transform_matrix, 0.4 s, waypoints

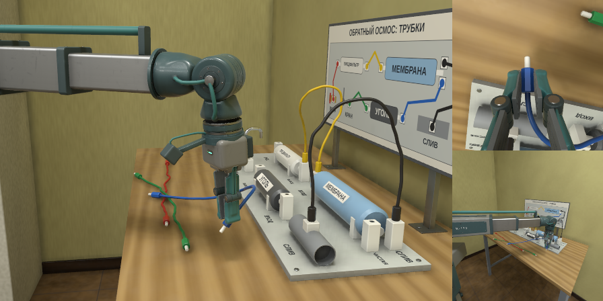R 258 -702 938, 7 -4 -100, 46 89 0, 13. Base. Camera -339 -1092 1209, 81 54 -22, 55 -83 1
matrix: -0.886 0.458 0.072 0.258 0.457 0.889 -0.038 -0.702 -0.082 -0.001 -0.997 0.938; gripper: 0.013
base: 0.000 0.000 0.000

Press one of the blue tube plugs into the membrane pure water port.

matrix: -0.573 0.794 0.204 0.312 0.748 0.608 -0.265 -0.720 -0.335 0.000 -0.942 0.948; gripper: 0.000
